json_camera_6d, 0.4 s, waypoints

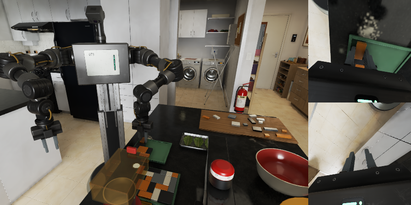R -476 211 793, 0 93 36, 79 -22 57, 30. L -63 216 986, 1 93 37, 95 10 -29, 25. Base. Camera 1496, 0 -93 -36
{"right": {"position": [-0.476, 0.211, 0.793], "rotation": [-0.608, -0.287, 0.740, 0.794, -0.223, 0.566], "gripper": 0.030}, "left": {"position": [-0.063, 0.216, 0.986], "rotation": [0.304, -0.352, 0.885, 0.953, 0.105, -0.286], "gripper": 0.025}, "base": [0.000, 0.000, 0.000]}

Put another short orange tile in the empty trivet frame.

{"right": {"position": [-0.476, 0.212, 0.792], "rotation": [-0.608, -0.287, 0.740, 0.794, -0.223, 0.566], "gripper": 0.030}, "left": {"position": [-0.063, 0.222, 0.988], "rotation": [0.304, -0.343, 0.889, 0.953, 0.103, -0.286], "gripper": 0.040}, "base": [0.000, 0.000, 0.000]}
